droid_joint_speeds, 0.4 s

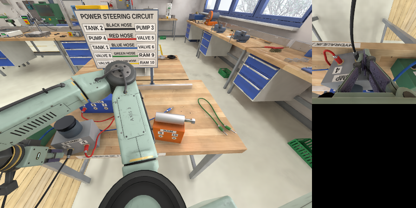R joints 5 110 -81 126 96 -100 134, 490 306 69, 36 -8 -93, 22 97 0, 0. Torso joints 616. Base. Head -16 44. Camera 234 -23 500, 69 -20 -69, -28 -96 0

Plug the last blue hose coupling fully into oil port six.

[0.01, 0.00, 0.00, -0.04, -0.01, -0.01, -0.03, 1.00, 0.000, -0.001, 0.000, 0.002, 0.00, 0.00]
